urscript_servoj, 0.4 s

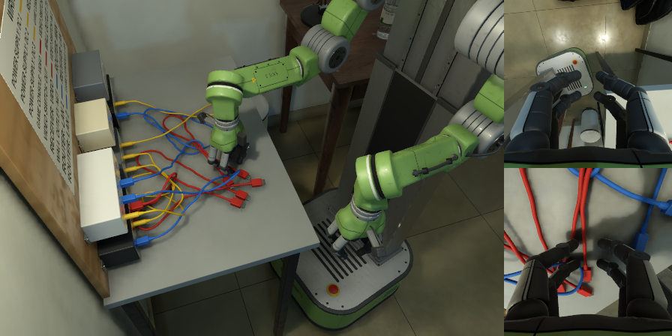R joints -5 -44 66 79 136 126 -63, 368 -174 17, 1 0 -100, -92 -40 0, 27, tips 18 -21 146, 18 22 146, -18 22 147, -18 -21 146. L joints 0 -58 58 106 130 135 -71, 277 198 51, 0 0 -100, 94 -35 1, 20, tips 18 18 147, 18 -18 147, -18 -18 147, -18 18 147. Torso joints 702. Base. Camera 686 432 841, -34 -53 -78, -84 54 0
servoj([-0.0816, -0.7663, 1.1597, 1.3703, 2.3685, 2.1923, -1.1021]) # right
rq_move(200) # right
set_thumb([0.018, -0.021, 0.146]) # right
set_index([0.018, 0.022, 0.146]) # right
set_middle([-0.018, 0.022, 0.147]) # right
set_ring([-0.018, -0.021, 0.146]) # right
servoj([0.0087, -1.0158, 1.0158, 1.8549, 2.2722, 2.3498, -1.2436]) # left
rq_move(215) # left
set_thumb([0.018, 0.018, 0.147]) # left
set_index([0.018, -0.018, 0.147]) # left
set_middle([-0.018, -0.018, 0.147]) # left
set_ring([-0.018, 0.018, 0.147]) # left
set_torso([0.702])
set_base([0.000, 0.000, 0.0000])

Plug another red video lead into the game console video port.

servoj([-0.1486, -0.7604, 1.1371, 1.3794, 2.3726, 2.1867, -1.0330]) # right
rq_move(198) # right
set_thumb([0.019, -0.022, 0.147]) # right
set_middle([-0.018, 0.021, 0.146]) # right
set_ring([-0.018, -0.023, 0.147]) # right
servoj([0.0096, -1.0156, 1.0173, 1.8536, 2.2715, 2.3512, -1.2455]) # left
set_thumb([0.018, 0.017, 0.147]) # left
set_middle([-0.018, -0.017, 0.147]) # left
set_base([0.000, 0.000, 0.0001])
